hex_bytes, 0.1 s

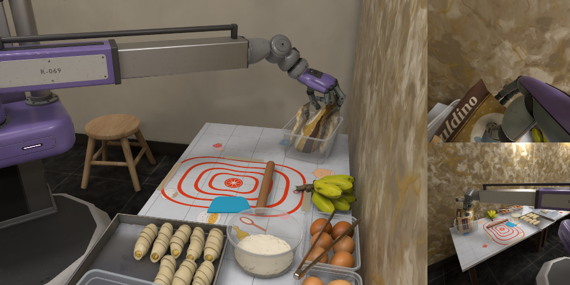R 327 430 1116, 26 96 13, 86 -18 -47, 44, tips 15 18 122, 24 77 123, 6 77 123, -9 31 78, -19 32 70. Camera 589, -1 44 90, 100 3 0

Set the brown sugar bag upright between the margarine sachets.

80080080080080080089E8008008008007E8800800800800800800800800800800
